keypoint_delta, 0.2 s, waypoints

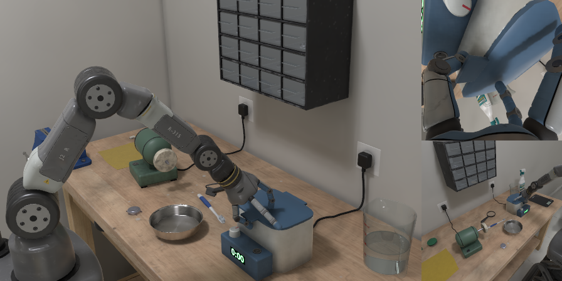R 97 653 1107, 59 78 19, 74 -62 25, 55, tips 0 -52 123, 97 0 108, 0 17 124, -98 0 107. Camera 795, -2 39 92, 100 5 0

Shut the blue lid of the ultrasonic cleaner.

R481498488460535485542463513t500489500i466500516m500546500r534500517
